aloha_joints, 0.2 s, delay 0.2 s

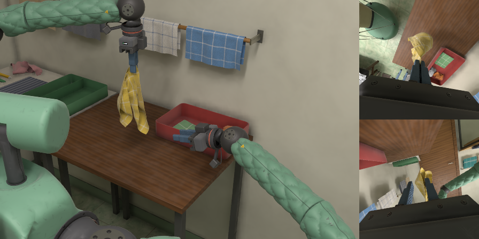R joints 85 58 -80 123 -37 33 -54, 640 -53 186, 0 97 -24, -100 0 0, 30. L joints 134 41 -102 106 -55 97 -11, 645 142 379, 1 0 -100, 96 27 1, 2. Torso joints 456. Camera -357 -710 903, 73 48 -48, 56 -83 2
[2.340, 0.716, -1.787, 1.843, -0.955, 1.701, -0.194, 0.02, 1.486, 1.021, -1.395, 2.145, -0.652, 0.573, -0.936, 0.27, 0.456]

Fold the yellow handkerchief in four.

[2.343, 0.706, -1.785, 1.840, -0.944, 1.704, -0.172, 0.03, 1.486, 1.021, -1.395, 2.145, -0.652, 0.573, -0.935, 0.27, 0.456]
